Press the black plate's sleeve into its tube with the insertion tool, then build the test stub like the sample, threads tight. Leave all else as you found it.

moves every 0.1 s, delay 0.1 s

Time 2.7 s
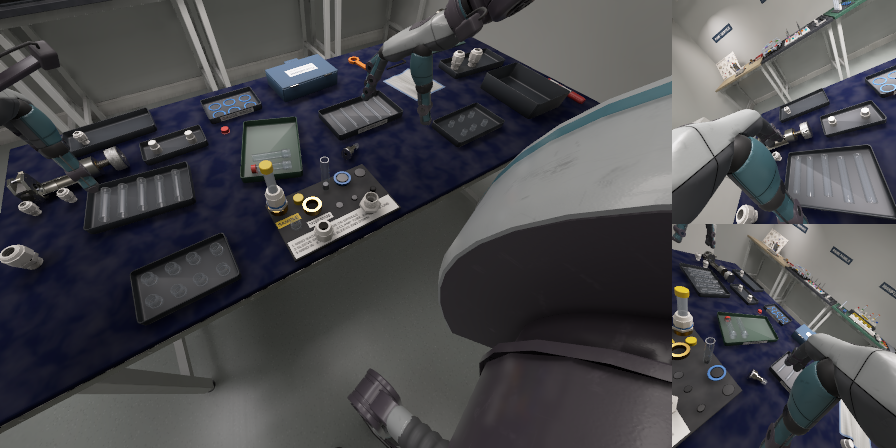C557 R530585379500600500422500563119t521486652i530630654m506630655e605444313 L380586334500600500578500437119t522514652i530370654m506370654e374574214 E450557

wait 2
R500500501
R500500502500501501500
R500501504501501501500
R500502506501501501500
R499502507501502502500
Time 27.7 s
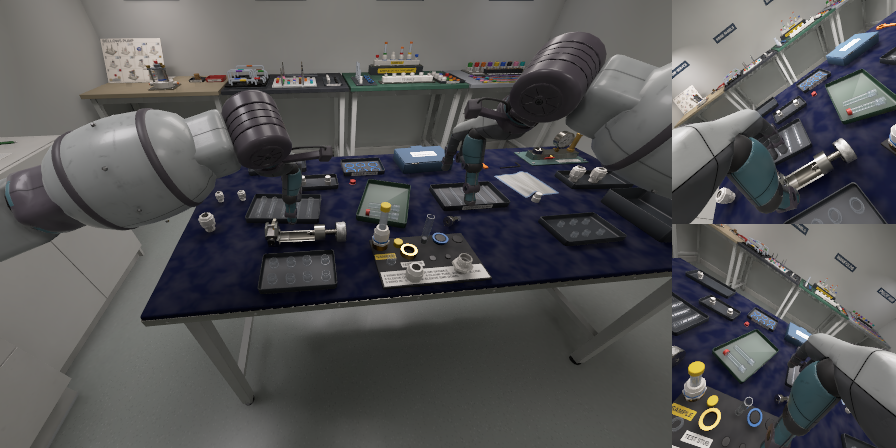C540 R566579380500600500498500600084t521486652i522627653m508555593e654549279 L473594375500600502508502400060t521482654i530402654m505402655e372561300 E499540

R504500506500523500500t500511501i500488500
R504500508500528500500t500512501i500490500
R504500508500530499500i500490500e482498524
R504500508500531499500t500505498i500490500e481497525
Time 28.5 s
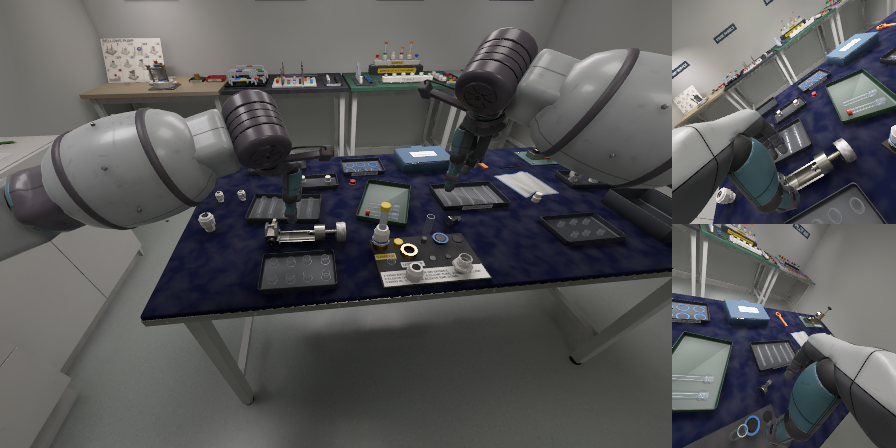C540 R570579385498600500565501576050t522506653i521598654m508555593e641548295 L473594375500600502508502400060t521482654i530402654m505402655e372561300 E499540

R505499508499531499500t500511500i500496500e478464521
R504500508499531500500t500511500e478456518
R504499508500531499500t500503500i500496500m500500499e476452516 Le500502500
R505498508500531499500t501512499i502485498m500500496e474453514 Le500500500
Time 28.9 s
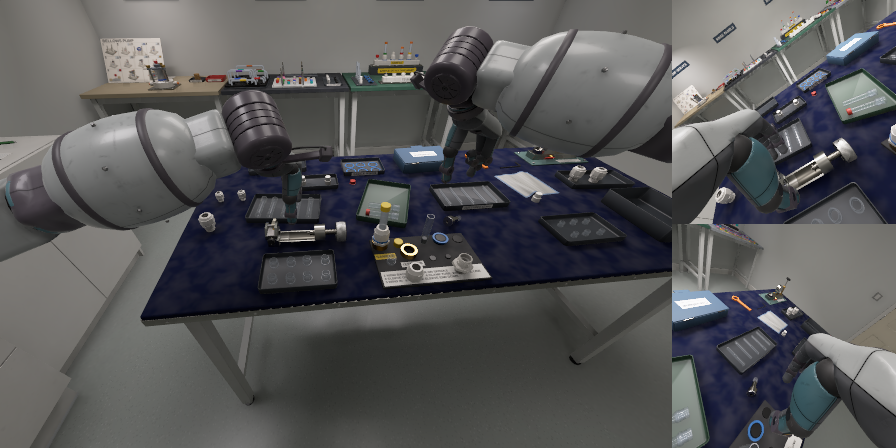C540 R572579389499600500595501533032t521521653i522591654m508555593e632534304 L473594375500600502508502400060t521482654i530402654m505402655e372561300 E499540

R506498508500531499500t500500501i500500501m500499500e473460513
R506498508500531500500t500502500i500504500m500500501e472467513
R505499508500531500500i499508501e470470513
R505500508499531500500e469475513
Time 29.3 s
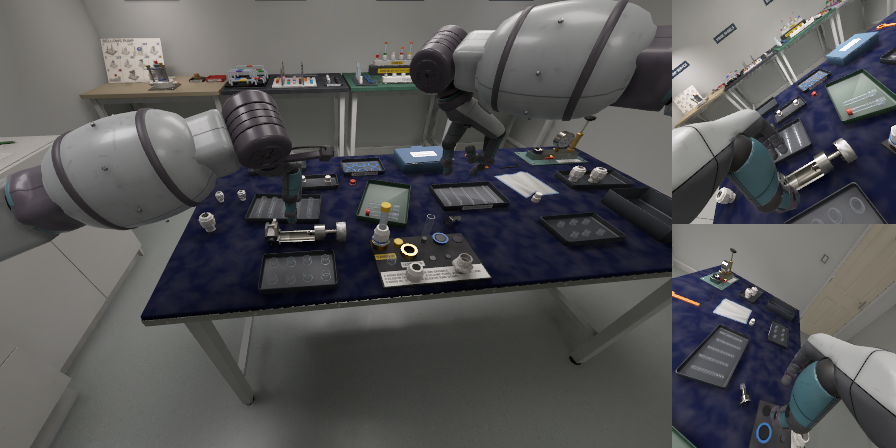C540 R574579392500600501600500492023t522526653i523585655m509554592e621516309 L473594375500600502508502400060t521482654i530402654m505402655e372561300 E499540

R504499508499531500500e471481511
R505500508500530500500e473488512
R505501508500530499500e474492511
R505507507499529500500e475497512
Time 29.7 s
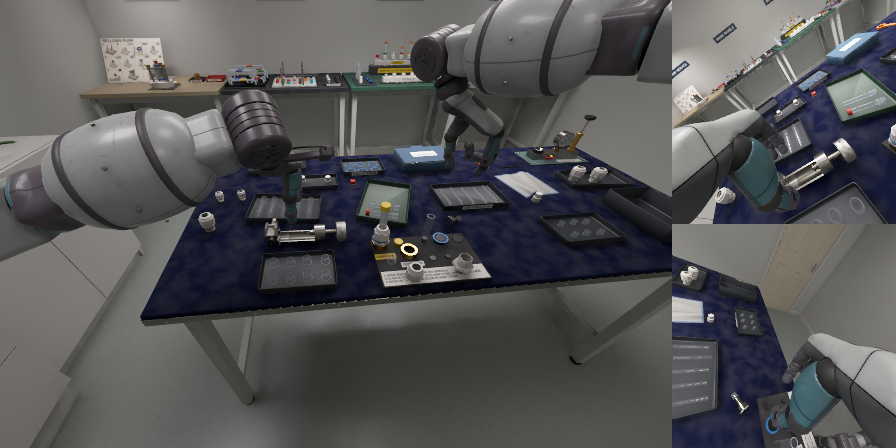C540 R576579396500600500581501442026t522526653i522591655m509554593e608508314 L473594375500600502508502400060t521482654i530402654m505402655e373561300 E499540

R503521506500522500500e485510511
R502535505500514500500e488512509
R502546502500509500500e484505509
R501549502e486507508
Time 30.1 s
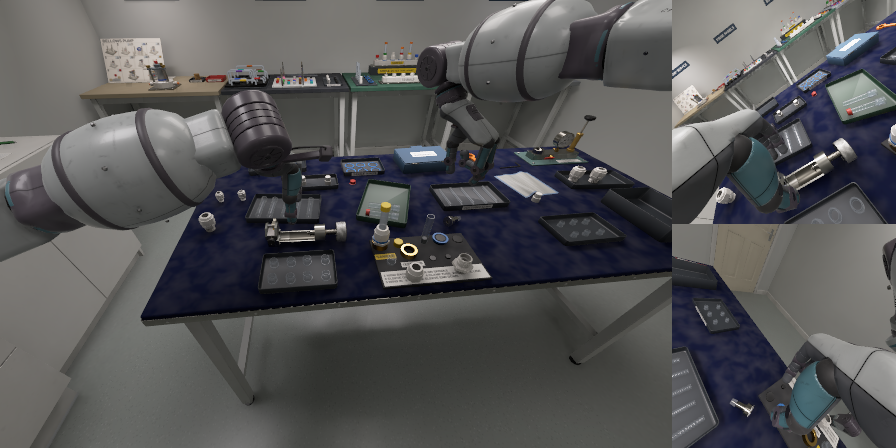C540 R578588398500600500557500418026t522526653i522591655m509554593e600510319 L473594375500600502508502400060t521482654i530402654m505402655e372561300 E499540

R500546500e492513507
R500538499e495512505
R500524500
R500512500
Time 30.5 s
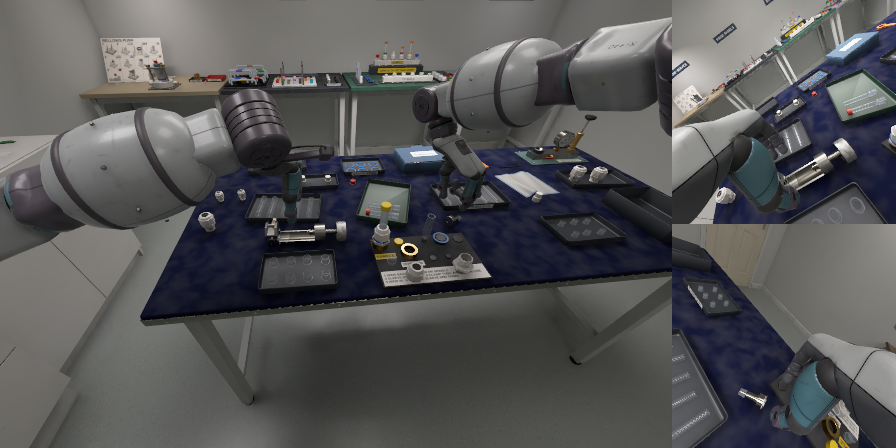C540 R578607398500600500554500416026t522526653i522591655m509554593e595514322 L473593375500600502508502400060t521482654i530402654m505402655e372561300 E499540

hold
R500500500
R500500500
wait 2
R506507502500498500500
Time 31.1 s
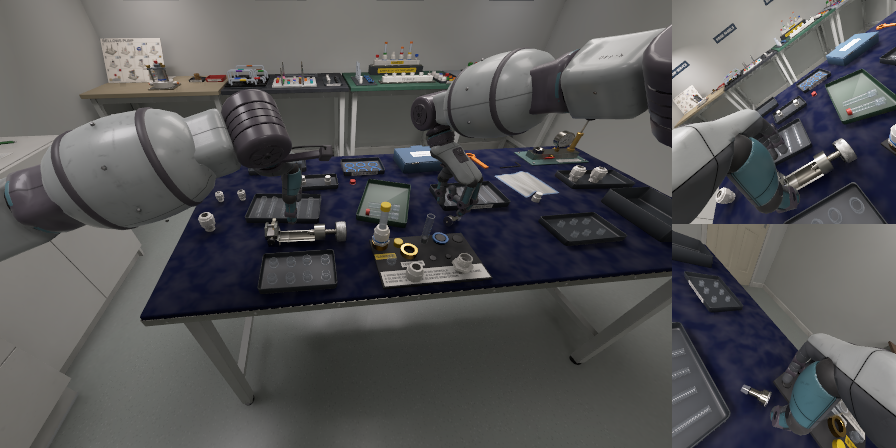C540 R578610398500600500554500416026t522526653i522591655m509554593e595516323 L473593375500600502508502400060t521482654i530402654m505402655e372561300 E499540

R511515503500496500500
R511524503499496500500
R507528502
R503525501500499500500e497513504
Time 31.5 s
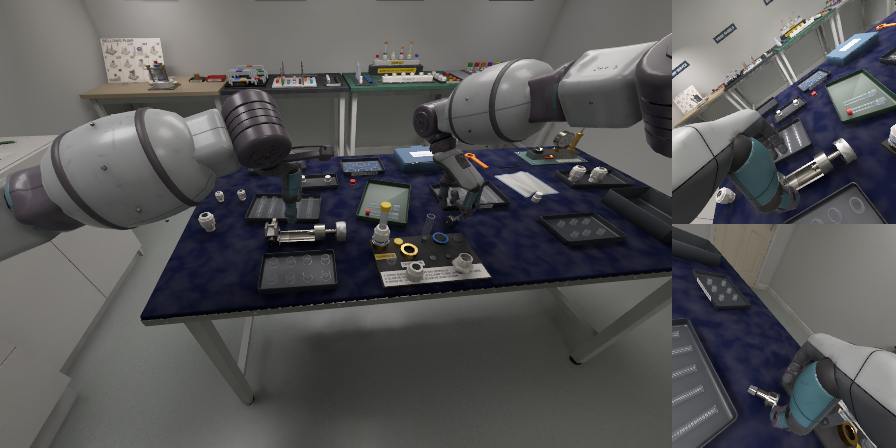C540 R581616400500600500558500418026t522526653i522591655m509554593e596520323 L473593375500600502508502400060t521482654i530402654m505402655e372561300 E499540

R501517500e497507503
R500509500
R500504500
R500501500
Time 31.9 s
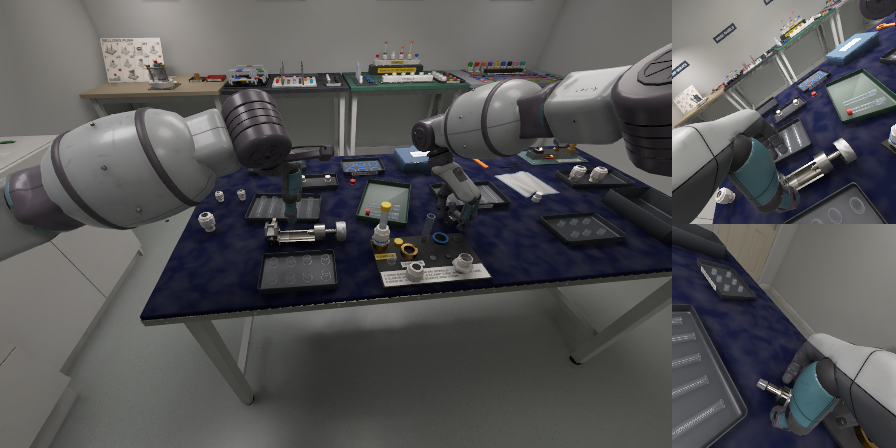C540 R582624400500600499559500419026t522526653i522591655m509554593e595524324 L473593375500600502508502400060t521482654i530402654m505402655e372561300 E499540

hold
hold
R500502500
R500505500
hold
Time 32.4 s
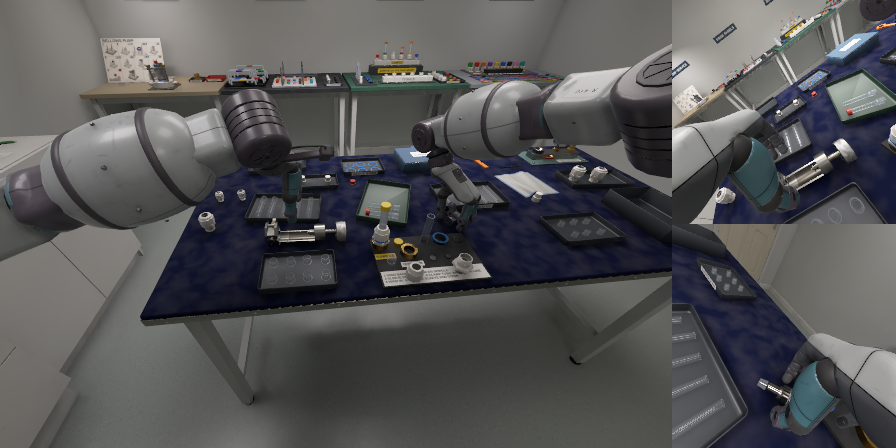C540 R582625400500600500558500419026t522526653i522590655m509554593e595524324 L473593375500600502508502400060t521482654i530402654m505402655e372561300 E499540

R500506500
hold
hold
R500501500
R500497499
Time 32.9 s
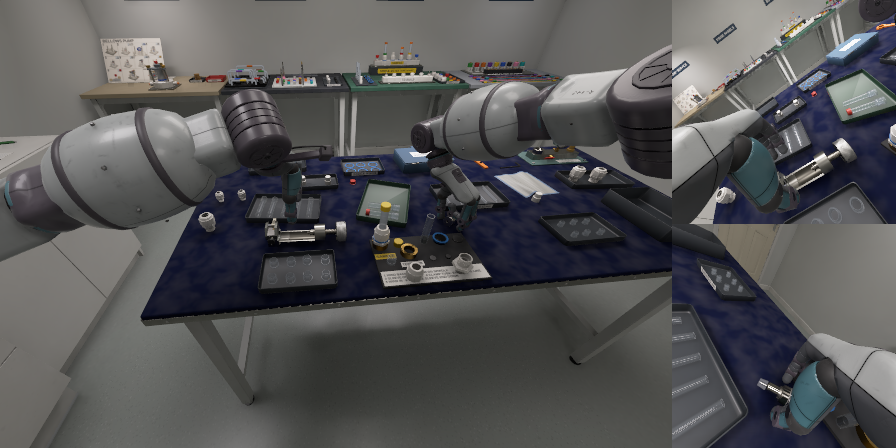C540 R582625400501600499559499419026t522526653i522590655m509554593e594525325 L473593375500600502508502400060t521482654i530402654m505402655e372561300 E499540

R500495499
R500495500
R500497500
hold
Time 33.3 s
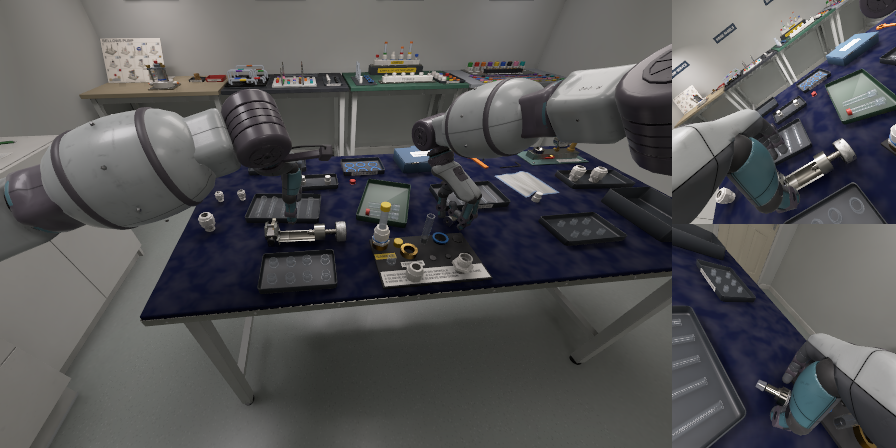C540 R582623399500600500559500419026t522526653i522591655m509554593e595523324 L473593375500600502508502400060t521482654i530402654m505402655e372561300 E499540

hold
Rt500501501i500497500
Rt500504501i501494500
Rt500505500
Rt500506500i501494500
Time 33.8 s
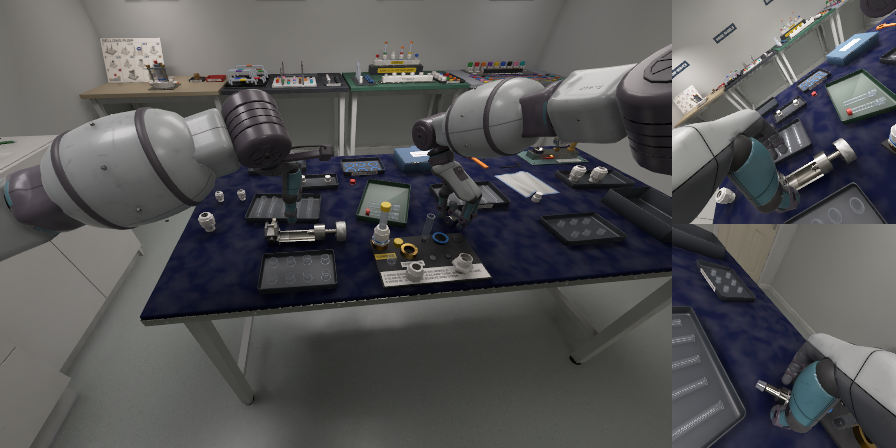C540 R582623399500600500559500419024t522527654i522588655m509554593e595523324 L473593375500600502508502400060t521482654i530402654m505402655e372561300 E499540

Rt499505500i500494500
Rt500505500i500494500
Rt500505500i500494500
Rt500501499i500498499
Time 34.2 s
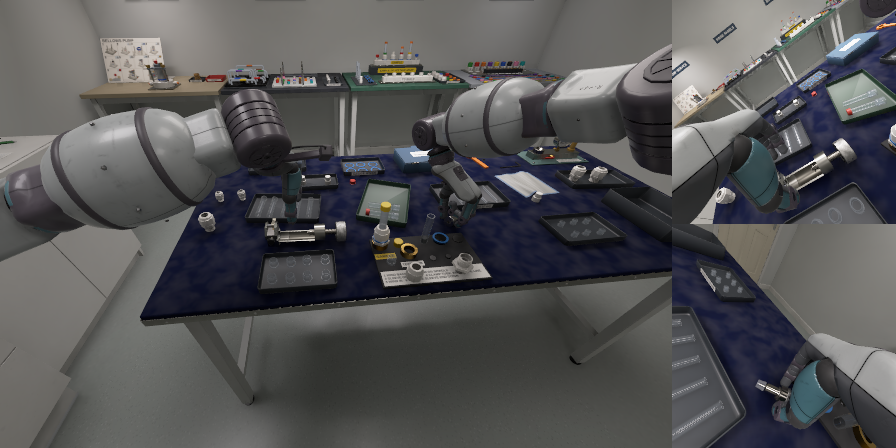C540 R582623399500600500559500419014t521533654i523581655m509554593e595523324 L473593375500600502508502400060t521482654i530402654m505402655e372561300 E499540

Rt501509497i502490497m500500498
Rt502518494i503482494m500499496
R500499500t502524493i504478493
R500493500m500500496
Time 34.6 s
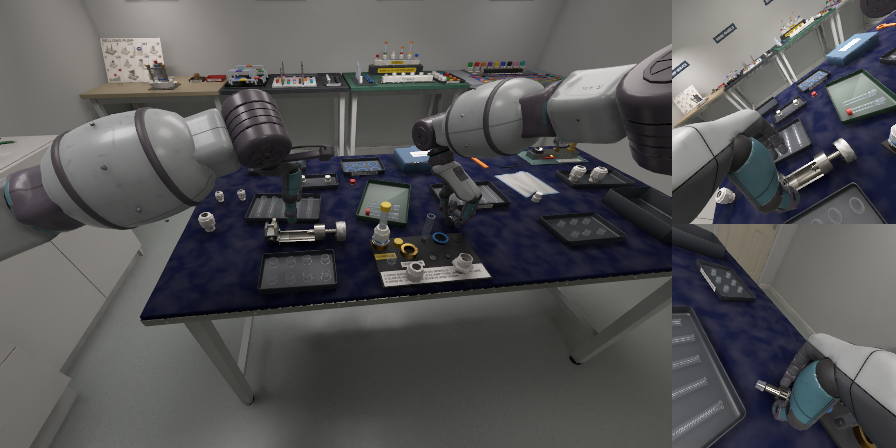C540 R582623399500600500559500419011t522535653i524579655m509554591e595523324 L473593375500600502508502400060t521482654i530402654m505402655e372561300 E499540

R500487500i503478493m500500496
R499484500m500500496
R499486499m500500496
R500492500
